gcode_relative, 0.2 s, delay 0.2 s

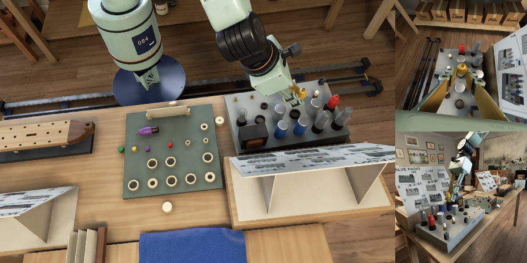R 928 57 185, 30 48 -82, 78 -62 -8, 29. Base. Camera 1109 -458 880, -39 27 -88, 68 73 -8

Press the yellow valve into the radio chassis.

G91 G1 X1.3 Y2.0 Z-18.8 A-0.2 B-0.5 C0.7 S0.5
